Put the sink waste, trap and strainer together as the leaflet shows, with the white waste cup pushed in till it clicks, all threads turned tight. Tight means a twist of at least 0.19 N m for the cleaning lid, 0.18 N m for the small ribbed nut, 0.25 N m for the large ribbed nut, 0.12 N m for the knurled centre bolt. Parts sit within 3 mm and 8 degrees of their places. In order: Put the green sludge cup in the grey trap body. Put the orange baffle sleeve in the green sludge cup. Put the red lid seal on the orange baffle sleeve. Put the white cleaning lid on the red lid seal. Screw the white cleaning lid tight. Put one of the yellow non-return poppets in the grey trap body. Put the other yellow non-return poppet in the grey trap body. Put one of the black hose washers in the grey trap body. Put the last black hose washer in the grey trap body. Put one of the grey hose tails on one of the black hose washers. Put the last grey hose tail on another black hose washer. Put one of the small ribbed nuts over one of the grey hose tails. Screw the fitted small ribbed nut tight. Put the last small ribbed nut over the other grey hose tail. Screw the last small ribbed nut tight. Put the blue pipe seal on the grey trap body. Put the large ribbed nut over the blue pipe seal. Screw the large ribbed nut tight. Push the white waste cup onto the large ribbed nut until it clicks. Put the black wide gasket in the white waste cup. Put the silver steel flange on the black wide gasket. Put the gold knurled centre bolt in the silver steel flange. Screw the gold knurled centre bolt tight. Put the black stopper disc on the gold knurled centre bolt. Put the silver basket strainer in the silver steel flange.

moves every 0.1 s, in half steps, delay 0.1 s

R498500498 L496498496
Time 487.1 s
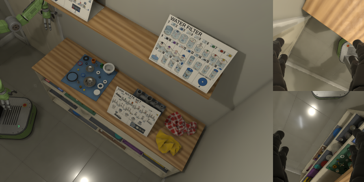C562 R297899423500600500501500600126t518426647i518574647m482574647r482426647e226864409 L342874612500600500499500400126t518574647i518426647m482426647r482574647e288836563

L488500497500504500500
L474504501500512500500
L460510504500522500500
L450516506500530500500
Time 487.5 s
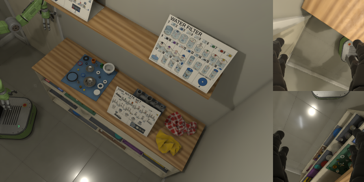C562 R297899423500600500501500600126t518426647i518574647m482574647r482426647e226864409 L338876613500600500490500401126t518574647i518426647m482426647r482574647e285841563

L438520507500536500500
L421524510500546500500
L411526512500556500500
L407528512500564502500
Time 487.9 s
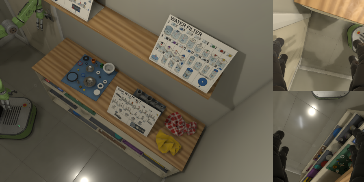C562 R297899423500600500501500600126t518426647i518574647m482574647r482426647e226864409 L325881615501600500463501407126t518574647i518426647m482426647r482574647e278846562

L407530514500566502500
L409532514500566502500
L409532514500566502500
L409534514500568502500
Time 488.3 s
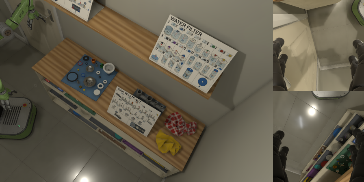C562 R297899423500600500501500600126t518426647i518574647m482574647r482426647e227864409 L304889618501600501420501440126t518574647i518426647m482426647r482574647e262853558

L411536514498568502500
L411538514498566502500
L411540514500566502500
L413540514500566500500
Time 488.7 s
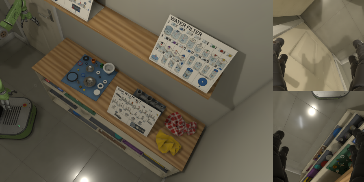C562 R297899423500600500501500600126t518426647i518574647m482574647r482426647e227864409 L285897622500600500401500486126t518574647i518426647m482426647r482574647e252858556

L413540514500566500500
L413540512500562502500
L417536510500556502500
L429530511500548500500
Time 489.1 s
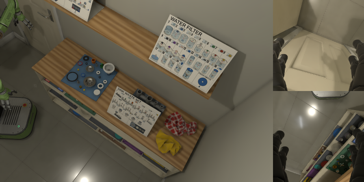C562 R297899423500600500501500600126t518426647i518574647m482574647r482426647e227864409 L267906625500600499405500531126t518574647i518426647m482426647r482574647e243862554

L444526507502538500500
L458518506502528502500
L472510503500518502500
L486504499500508500500
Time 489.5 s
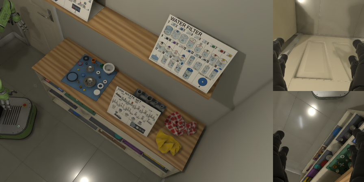C562 R297899423500600500501500600126t518426647i518574647m482574647r482426647e227864409 L257910626500600500415500552126t518574647i518426647m482426647r482574647e239863553

hold
hold
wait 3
L498496498
hold
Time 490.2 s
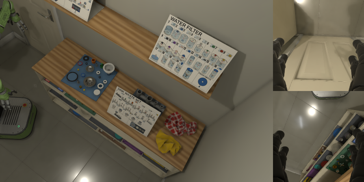C562 R297899423500600500501500600126t518426647i518574647m482574647r482426647e227864409 L257910626500600500415500553126t518574647i518426647m482426647r482574647e239863553

hold
R498498498
R498490498e500492500 L498490498e500492500
R498478498e500478500 L498476498e500478500
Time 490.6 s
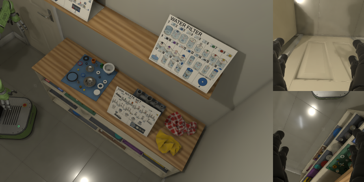C562 R297899423500600500501500600126t518426647i518574647m482574647r482426647e227864409 L257910626500600500415500553126t518574647i518426647m482426647r482574647e239863553

R498464498e500466500 L498462498e500464500
R498462498e500462500 L498460498e500462500
R498472498e500472500 L498470498e500472500
R498488498 L498486498
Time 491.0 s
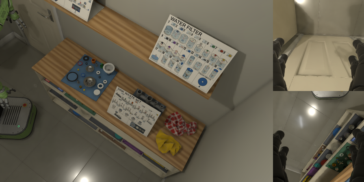C562 R297892423500600500501500600126t518426647i518574647m482574647r482426647e227857409 L257902626500600500415500552126t518574647i518426647m482426647r482574647e239856553

hold
hold
hold
hold
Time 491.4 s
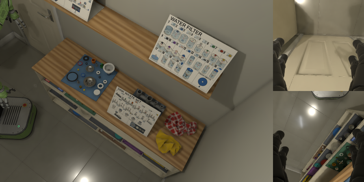C562 R297891423500600500501500600126t518426647i518574647m482574647r482426647e227856409 L257902626500600500415500553126t518574647i518426647m482426647r482574647e239856553

hold
B502499500
B506496500
B511494501
B516492501
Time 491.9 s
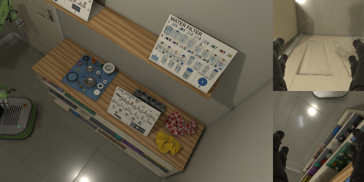C562 R298891422500600500501500600126t518426647i518574647m482574647r482426647e228856408 L258902626500600500415500552126t518574647i518426647m482426647r482574647e240856552

B520489501
B524487501
B528485502
B532483502
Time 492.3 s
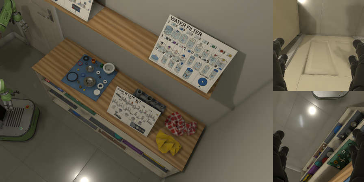C562 R308891417500600500501500600126t518426647i518574647m482574647r482426647e236856404 L267902621500600500415500552126t518574647i518426647m482426647r482574647e248856548

B536480502
B540478503
B543477503
B546475503
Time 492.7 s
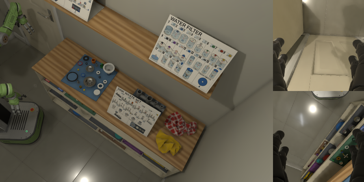C562 R326891408500600500500500600126t518426647i518574647m482574647r482426647e256856393 L283902611500600500414500551126t518574647i518426647m482426647r482574647e266856537

B550473503
B553472503
B555471503
B558469503
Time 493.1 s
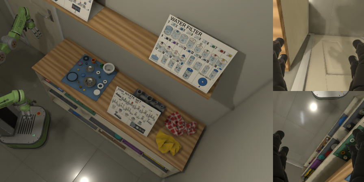C562 R349891397500600500499500600126t518426647i518574647m482574647r482426647e279856382 L304902600500600500414500551126t518574647i518426647m482426647r482574647e288856526

B560468504
B562467504
B563466504
B565465504
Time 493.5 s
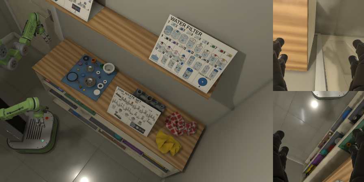C562 R376891384500600500498500600126t518426647i518574647m482574647r482426647e306856368 L329902587500600500413500550126t518574647i518426647m482426647r482574647e313856513

B566464504
B566464504
B566464504
B567464504
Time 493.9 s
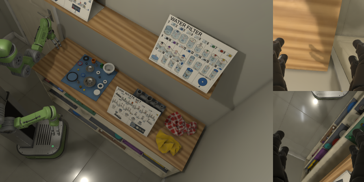C562 R405891370500600500497500600126t518426647i518574647m482574647r482426647e335856354 L356902572500600500413500549126t518574647i518426647m482426647r482574647e341856498

B567464504
B567465504
B566465504
B565465504
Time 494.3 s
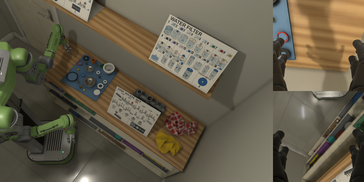C562 R434891357500600500495500600126t518426647i518574647m482574647r482426647e365856340 L383902559500600500412500548126t518574647i518426647m482426647r482574647e369856484

B564465504
B562467504
B561468504
B558469503
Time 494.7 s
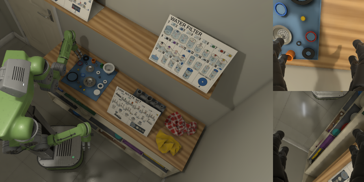C562 R462891345500600500494500600126t518426647i518574647m482574647r482426647e393856327 L408902546500600500411500546126t518574647i518426647m482426647r482574647e395856472

B556469503
B553471503
B550473503
B547475503
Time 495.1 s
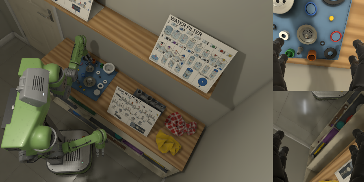C562 R486891335500600500493500600126t518426647i518574647m482574647r482426647e417856316 L430902535500600500411500546126t518574647i518426647m482426647r482574647e418856461

B544476503
B541478503
B537480502
B533482502
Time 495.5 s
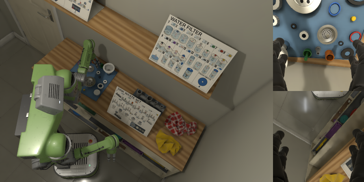C562 R505891328500600500493500600126t518426647i518574647m482574647r482426647e436856308 L447902527500600500411500545126t518574647i518426647m482426647r482574647e435856453

B529485502
B525487502
B520489501
B516491501
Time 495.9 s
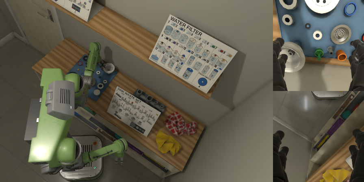C562 R517891323500600500492500600126t518426647i518574647m482574647r482426647e447856303 L458902522500600500410500545126t518574647i518426647m482426647r482574647e446856448

R496498497 B512493500
B508496500
hold
hold
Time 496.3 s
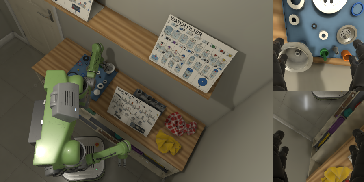C562 R520891321500600500492500600126t518426647i518574647m482574647r482426647e451856301 L462902520500600500410500544126t518574647i518426647m482426647r482574647e450856446

hold
hold
hold
hold
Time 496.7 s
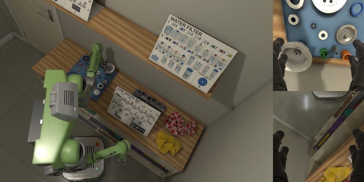C562 R520891322500600500492500600126t518426647i518574647m482574647r482426647e451856302 L461902521500600500410500544126t518574647i518426647m482426647r482574647e450856446

hold
hold
hold
hold
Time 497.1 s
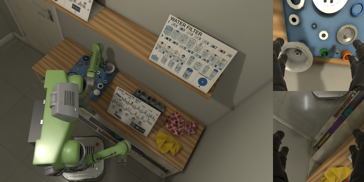C562 R520891321500600500492500600126t518426647i518574647m482574647r482426647e451856302 L461902521500600500410500544126t518574647i518426647m482426647r482574647e450856446

L500500502500508500500t500495500i500505500m500505500r500495500
L501502506500518500500t500489500i500511500m500511500r500489500
L504504513500530500500t500488500i500512500m500512500r500488500
L505506519500538500500t500490500i500511500m500511500r500489500
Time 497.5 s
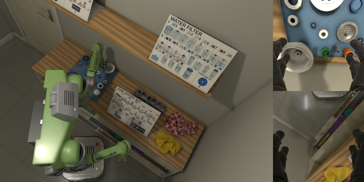C562 R520891321500600500492500600126t518426647i518574647m482574647r482426647e451856302 L462903522500600500415500552116t518566647i518434647m482434647r482566647e450855447

L509506525500550500500t500493500i500511500m500511500r500489500
L510508528500558500500t500495500i500511500m500511500r500489500
L510510530502564498500t500495500i500511500m500511500r500489500
L508510529502568498500t500494500i500511500m500511500r500489500
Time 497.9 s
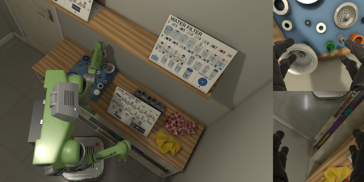C562 R520891322500600500492500600126t518426647i518574647m482574647r482426647e451856302 L464905529500600499446501584091t518556647i518449647m482449647r482551647e452851454

L508510529502572500500t500493500i500511500m500511500r500489500
L510510532502572500500t500492500i500511500m500511500r500489500
L510512532502570498500t500491500i500512500m500512500r500488500
L510512530502570498500t500491500i500512500m500512500r500488500
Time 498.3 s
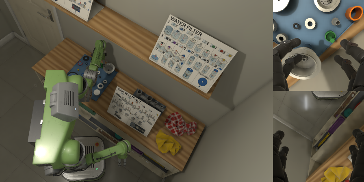C562 R520891321500600500492500600126t518426647i518574647m482574647r482426647e451856302 L466908536500600499496501600069t518547647i518461647m482461647r482539647e453847460

L508516527502570500500t500491500i500512500m500512500r500488500
L507520523502570500500t500491500i500505500m500505500r500495500
L504526515500568500500t500488500i500506500m500506500r500494500
L501532506500562498500t500488500
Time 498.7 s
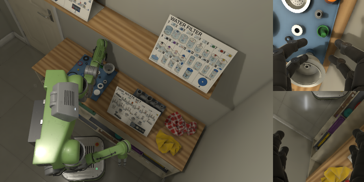C562 R520891321500600500492500600126t518426647i518574647m482574647r482426647e451856302 L468913541499600499546501589048t518535647i518471647m482471647r482529647e455843466

L500532502502554498500t500496499i500510498m500510498r500490498
L498530500502544498500t500484495i500526491m500526491r500474491
L498524500502532500500t500495499i500505499m500505499r500495499
L498520498502522500500t500499501i500493502m500493502r500507502
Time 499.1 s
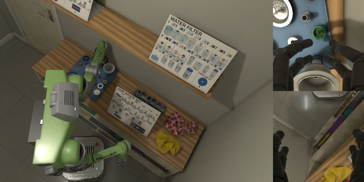C562 R520891321500600500492500600126t518426647i518574647m482574647r482426647e451856302 L468919542500600499571501570020t518523645i518487643m482487643r482513643e455844467

L499514496502512500500
L498508498i500490502
L498502498
Lm500498500r500502500
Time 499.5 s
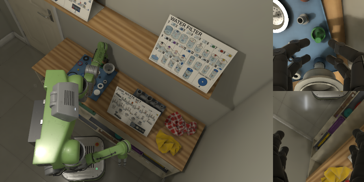C562 R520891321500600500492500600126t518426647i518574647m482574647r482426647e451856302 L468922542500600500576500564035t518526647i518475647m482475647r482525647e455845467

hold
L498498498
L498500498t500497500i500503500m500503500r500497500
L498506498t500495500i500505500m500505500r500495500
L497512495500500498500t500495500i500505500m500505500r500495500
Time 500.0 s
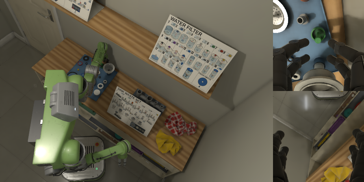C562 R520891321500600500492500600126t518426647i518574647m482574647r482426647e451856302 L468923542499600500576500565031t518523647i518476647m482476647r482524647e455845467

L497516495t500495500i500505500m500505500r500495500
L497514495t500495500i500505500m500505500r500495500
L498508498t500495500i500505500m500505500r500495500
Lt500495500i500505500m500505500r500495500
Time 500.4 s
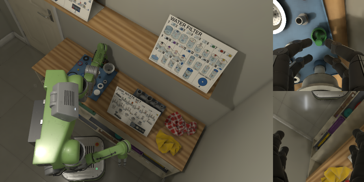C562 R520891321500600500492500600126t518426647i518574647m482574647r482426647e451856302 L468926542500600500576500565019t518517647i518482647m482482647r482518647e455846467

L498500498t500495500i500505500m500505500r500495500
Lt500495500i500505500m500505500r500495500
Lt500495500i500505500m500505500r500495500
Lt500500499i500501500m500505500r500495500
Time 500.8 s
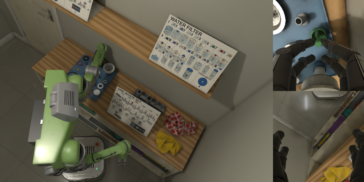C562 R520891321500600500492500600126t518426647i518574647m482574647r482426647e451856302 L468927542500600500576500565011t518512647i518485647m482487647r482513647e455846467

Lt500500499m500505500r500495500
Li500500499m500505500r500495500
Lm500506500r500494500
Lt500497499i500506498m500504498r500496498
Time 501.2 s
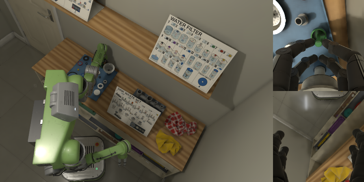C562 R520891321500600500492500600126t518426647i518574647m482574647r482426647e451856302 L468927542500600500576500565012t518513647i518485647m482493647r482507647e455846467

Lt500494498i500511496m500507496r500493496
Lt500491496i500516494m500512493r500488493
Lt500491496i500514495m500511494r500489494
Lt500490496
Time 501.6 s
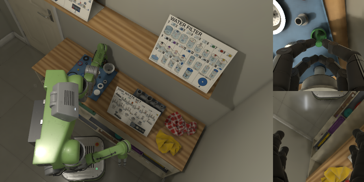C562 R520891321500600500492500600126t518426647i518574647m482574647r482426647e451856302 L468927542500600500576500565009t518512646i518488646m482494646r482506646e455846467

Lm500511495r500489495
hold
hold
L498488498
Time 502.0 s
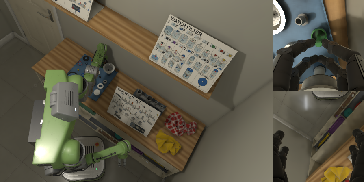C562 R520891321500600500492500600126t518426647i518574647m482574647r482426647e451856302 L468927542500600500576500565009t518512646i518487647m482494645r482506645e455846467

L498478498
L498464498500502500500
L498448498500506500500
L498430498500508500500e501486496
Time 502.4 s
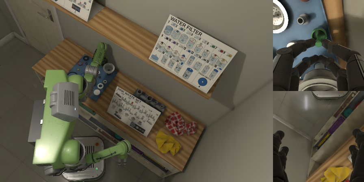C562 R520891321500600500492500600126t518426647i518574647m482574647r482426647e451856302 L468920542500600500578499563009t518512646i518487647m482494645r482506645e455845466

L501416496498510500500
L505404491498512500500
L517404482498514502500
L540426463500516502500
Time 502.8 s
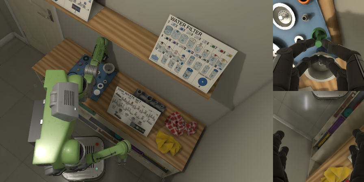C562 R520891321500600500492500600126t518426647i518574647m482574647r482426647e451856302 L469903541501600500582499558009t518512646i518487647m482494645r482506645e455841465

L564452444498518500500
L578476432498518500500
L582486431498518500500
L582492431498518502500
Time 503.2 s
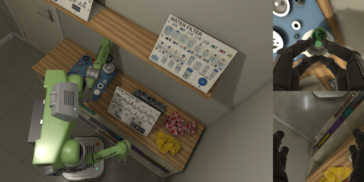C562 R520891321500600500492500600126t518426647i518574647m482574647r482426647e451856302 L485894528500600501589499545009t518512646i518487647m482494645r482506645e461840454

L582494431498518500500
Re500502500 L582494431498518500500e530496462
L583494429498518500500
L583494429498518500500
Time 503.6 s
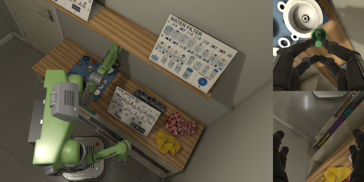C562 R520891321500600500492500600126t518426647i518574647m482574647r482426647e451856302 L503893513500600501594500533009t518512646i518487647m482494645r482506645e467841446

L580498431498518500500
L580496433498518500500
L580498431498518498500
L582496431500518498500
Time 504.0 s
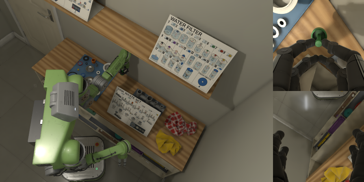C562 R520891321500600500492500600126t518426647i518574647m482574647r482426647e451857302 L521892499500600500598500520009t518512646i518487647m482494645r482506645e474841439

L580498431500516500500
L580498431500516500500
L580500431498518498500
L580500431498518498500
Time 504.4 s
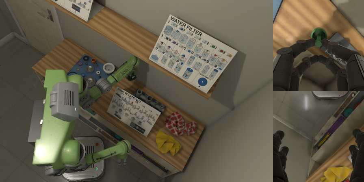C562 R520891321500600500492500600126t518426647i518574647m482574647r482426647e451857302 L539893484499600500600501507009t518512646i518487647m482494645r482506645e482841434

L580502433500518498500
L580504433500518498500
L580504431500518498500
L580504431500518498500
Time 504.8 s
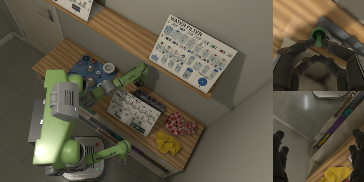C562 R520891321500600500492500600126t518426647i518574647m482574647r482426647e451857302 L554894472499600500600501496009t518512646i518487647m482494645r482506645e489841431

L580504433500516498500
L576504436500516498500
L569502441500516498500
L558502450500514498500
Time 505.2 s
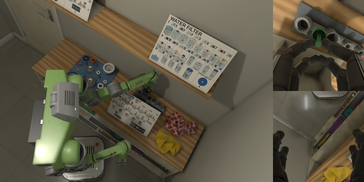C562 R520891321500600500492500600126t518426647i518574647m482574647r482426647e451857302 L571895458499600500599501483009t518512646i518487647m482494645r482506645e500838427

L544504462500510498500
L526506475500508498500
L514506486498506498500
L503504494
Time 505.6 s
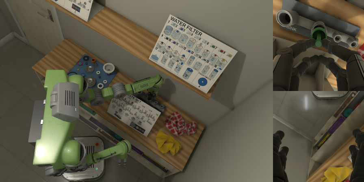C562 R520891321500600500492500600126t518426647i518574647m482574647r482426647e451857301 L581897450499600500597501475009t518512646i518487647m482494645r482506645e508835424

hold
L496500499500500498500
L498498500
hold
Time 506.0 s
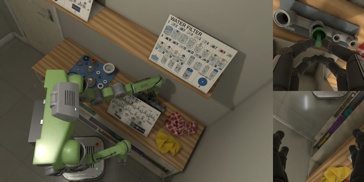C562 R520891321500600500492500600126t518426647i518574647m482574647r482426647e451857301 L581897451500600500597500475009t518512646i518487647m482494645r482506645e508836424

L496502499
L492510499502500502500
L492516499
L496520497502500502500
